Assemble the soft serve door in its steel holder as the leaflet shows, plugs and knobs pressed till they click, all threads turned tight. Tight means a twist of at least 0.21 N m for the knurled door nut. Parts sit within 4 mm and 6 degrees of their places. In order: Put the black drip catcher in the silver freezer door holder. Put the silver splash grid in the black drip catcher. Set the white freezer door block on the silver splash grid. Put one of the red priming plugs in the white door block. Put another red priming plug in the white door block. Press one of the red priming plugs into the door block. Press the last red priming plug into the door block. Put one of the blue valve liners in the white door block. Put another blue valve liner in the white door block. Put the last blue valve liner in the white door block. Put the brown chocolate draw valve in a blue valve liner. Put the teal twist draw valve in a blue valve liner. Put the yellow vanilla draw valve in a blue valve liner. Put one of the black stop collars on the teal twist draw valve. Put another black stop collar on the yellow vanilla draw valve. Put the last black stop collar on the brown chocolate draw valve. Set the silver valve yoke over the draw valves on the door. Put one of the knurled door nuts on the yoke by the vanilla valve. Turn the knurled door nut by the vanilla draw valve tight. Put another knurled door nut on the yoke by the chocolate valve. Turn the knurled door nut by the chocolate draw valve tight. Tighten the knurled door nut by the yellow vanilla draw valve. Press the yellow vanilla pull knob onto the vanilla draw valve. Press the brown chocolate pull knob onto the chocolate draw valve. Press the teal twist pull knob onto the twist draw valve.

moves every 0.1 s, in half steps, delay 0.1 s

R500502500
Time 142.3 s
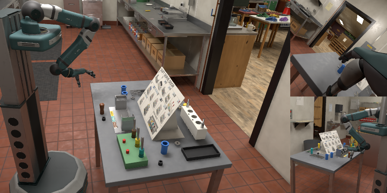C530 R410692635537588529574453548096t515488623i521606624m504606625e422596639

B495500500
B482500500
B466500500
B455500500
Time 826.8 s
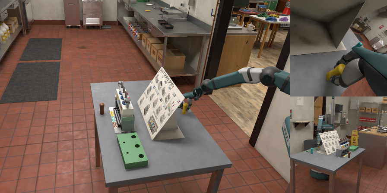C530 R578709592500600500428500569019t515528625i521563626m504562625e657615521

Rt500505499i500496499m500500499
Rt500511497i500493498m500500499
Rt500510498i500495499
Rt501509498i500494498m500498499
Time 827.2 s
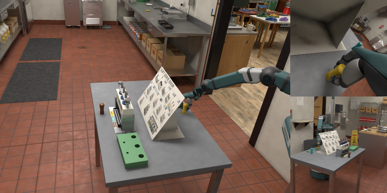C530 R578709592500600500428500569018t515529624i521562625m504560625e657615521

Rt501509498
hold
hold
hold
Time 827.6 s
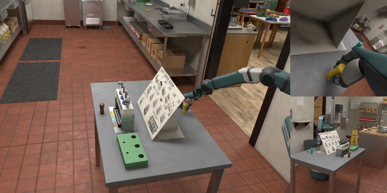C530 R578709592500600500428500569017t515529624i521562625m504560625e657615521

hold
hold
R500500497
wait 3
R500484494
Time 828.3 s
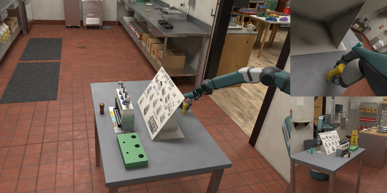C530 R578709592500600500428500569017t515529624i521562625m504560625e657614521

R501464482500498500500
R502446448500494500500
R507436413500490500500
R507428392500488500500
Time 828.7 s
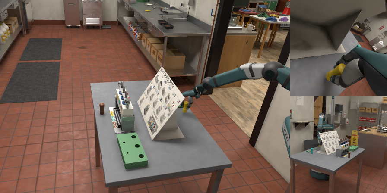C530 R578702587500600500427500568017t515529624i521562625m504560625e657605518

R506428385499488499500t502511498i499492498m501497499
R504428384499486499500t502512497m501496499
R506428382499486499500i499491497
R506428382499486499500t501512496
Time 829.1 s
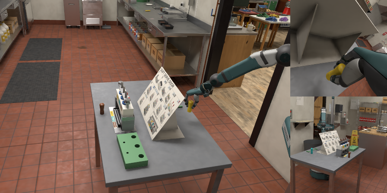C530 R580687564499600501421499561017t516530624i521562626m504560625e660581507

R504428381499484499500
R504428381499482499500
R504428381499482499500
R503426380497482497500
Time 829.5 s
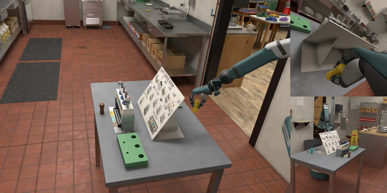C530 R582672540499600501414499551016t516530624i521562625m505560625e667563493

R503426380497482497500
R503428380499480499500
R504430381499480499500
R504436392499482499500
